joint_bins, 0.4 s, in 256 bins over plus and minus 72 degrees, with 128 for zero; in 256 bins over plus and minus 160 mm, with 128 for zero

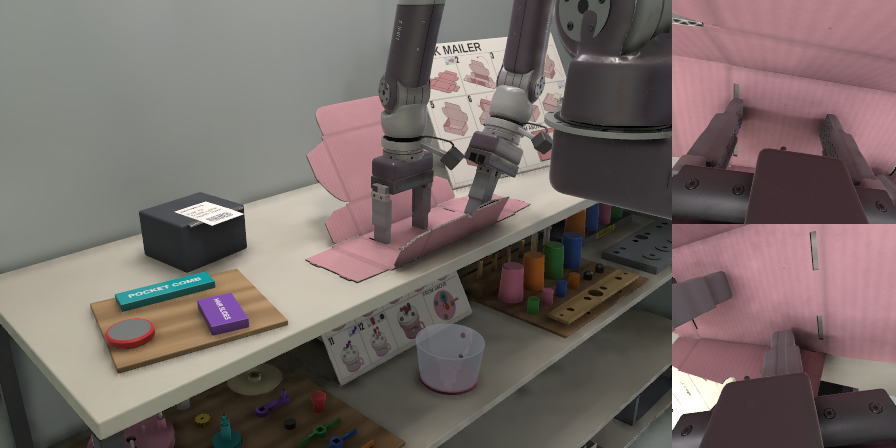R joints -5 41 37 97 86 26 -80, 393 -59 29, 3 44 -90, 2 -90 -44, 0. L joints -18 52 22 87 -1 19 19, 450 61 15, 1 0 -100, 0 -100 0, 80. Torso joints 800. Base. Camera -221 797 404, 70 -62 -36, -67 -74 -3

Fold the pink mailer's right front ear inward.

138 126 125 126 122 127 127 0 128 128 128 128 128 128 128 217 128 128 128 128
